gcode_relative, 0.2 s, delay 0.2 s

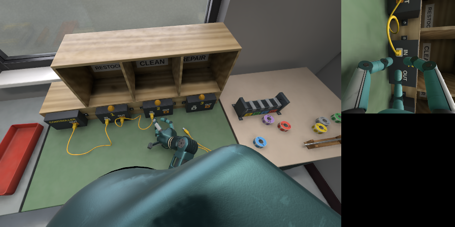R 390 -250 58, 94 -27 -22, 2 -58 81, 30, tips 0 -23 152, 20 12 152, -20 11 152. Base. Head -43 57. Camera 81 -48 704, 39 -37 -84, -69 -73 0

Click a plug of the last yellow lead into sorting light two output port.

G91 G1 X-15.0 Y-3.5 Z13.6 A-3.8 B0.2 C3.3 S30.5
